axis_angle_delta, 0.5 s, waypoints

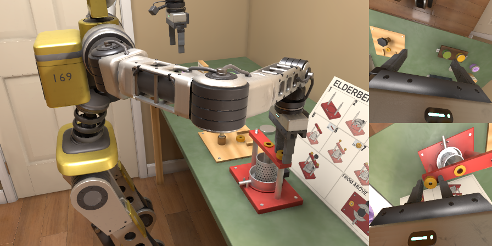R 424 -325 957, 0 0 -100, 14 99 0, 38. L 314 253 1095, 0 0 -100, 0 100 0, 110. Base. Camera 6 -936 1417, 24 85 -46, 96 -28 -3

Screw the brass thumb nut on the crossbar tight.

right position: 0.0 0.0 0.0; rotation: 0.00 0.00 1.00 63.3
left position: 0.0 0.0 0.0
base: 0.0 0.0 0.0
